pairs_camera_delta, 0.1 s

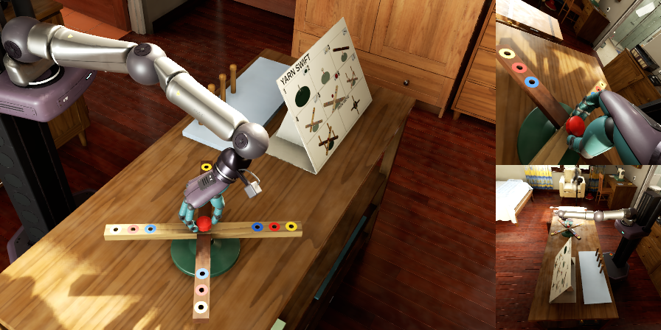R -100 132 1120, -2 72 70, -95 21 -24, 32, tips 14 24 125, 24 71 126, 6 71 126, -10 43 56, -22 42 51. Camera 979, 2 -72 -69

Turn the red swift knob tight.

position x=+0 y=-1 z=-1 rotation rx=+0.2 ry=-7.7 rz=-7.3 grip=+9 thumb thumb_x=+0 thumb_y=-6 thumb_z=+0 index index_x=+0 index_y=+5 index_z=+0 middle middle_x=+0 middle_y=+5 middle_z=+0 ring ring_x=+0 ring_y=+0 ring_z=+2 little little_x=+1 little_y=-1 little_z=+1
